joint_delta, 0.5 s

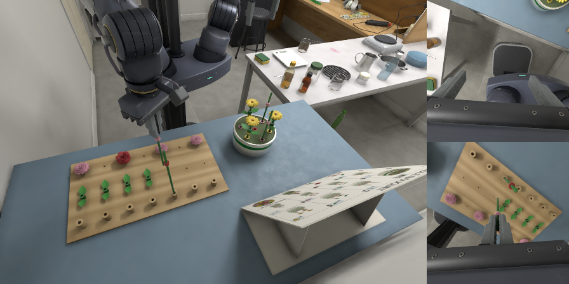R joints 22 28 20 74 -30 79 -23, 516 -351 260, 0 0 -100, 42 -91 0, 5. L joints -32 -8 -6 110 -19 87 28, 296 192 351, 0 0 -100, 0 -100 0, 110. Torso joints 575. Camera 863 -456 632, -49 41 -76, 59 81 6

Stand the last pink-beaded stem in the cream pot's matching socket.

R374506538557489508680495 L500500500499500501500500
